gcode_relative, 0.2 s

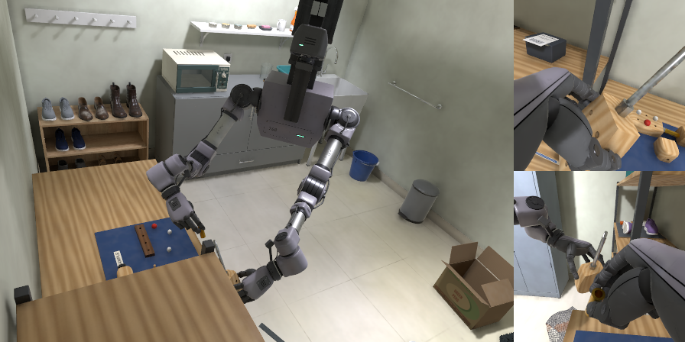R 575 -204 351, -14 60 -78, 87 46 20, 10, tips 15 33 124, 21 58 125, 5 58 125, -12 42 56, -28 39 52. L 693 -48 253, -19 -72 -67, -97 26 -1, 73, tips 14 -5 124, 25 -92 128, 5 -93 126, -15 -91 121, -31 -61 109. Base. Camera 1465 23 1200, -84 -7 -54, -20 96 18

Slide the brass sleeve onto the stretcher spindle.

T1 G91 G1 X31.6 Y13.1 Z45.0 A3.1 B-0.8 C-2.1 S0.0
T2 G91 G1 X0.0 Y0.0 Z0.0 A0.0 B0.0 C0.0 S57.8
